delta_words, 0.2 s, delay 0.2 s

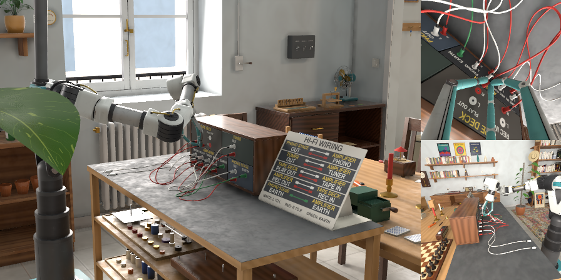R -55 544 2529, 31 93 18, -65 7 76, 4, tips 0 -13 198, 3 4 196, -6 4 198. Base. Camera 700, 0 20 98, 100 0 0

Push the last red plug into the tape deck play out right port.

R right 4 up 1 away 2 tipaway 0 open 17t500528488i486479489m513482491 B500500500
